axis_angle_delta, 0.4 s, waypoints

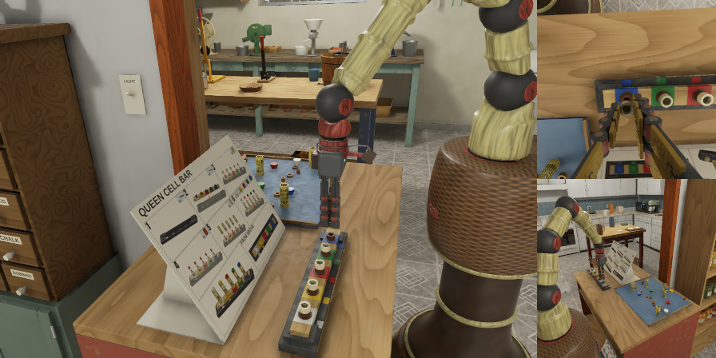R 573 246 99, 0 0 -100, 36 93 0, 19. Base. Camera 750 1093 595, -3 -91 -42, -100 5 -4

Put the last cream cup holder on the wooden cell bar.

position: 0.1 0.0 -1.6; rotation: 0.82 -0.53 -0.23 0.2; gripper: 1.0
base: 0.0 0.0 0.0
